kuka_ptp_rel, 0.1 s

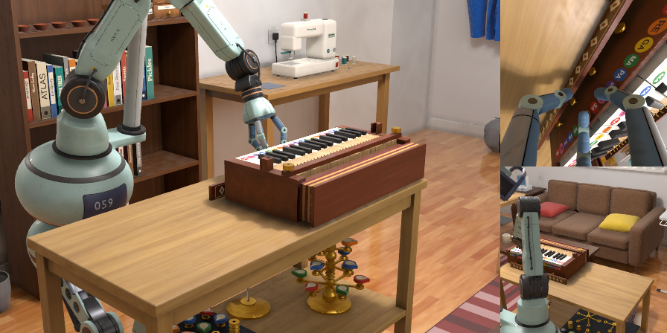R joints -52 20 116 -57 34 98, 350 336 84, 42 -1 -91, 91 1 42, 39, tips 0 -27 147, 24 13 146, -23 14 146. Torso joints 162. Base. Camera 1548 -1009 602, -66 69 -30, 73 69 -1

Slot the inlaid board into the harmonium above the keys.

PTP_REL {A1 0.12, A2 0.63, A3 0.12, A4 -1.05, A5 -0.44, A6 1.14}
GRIP(39.3)
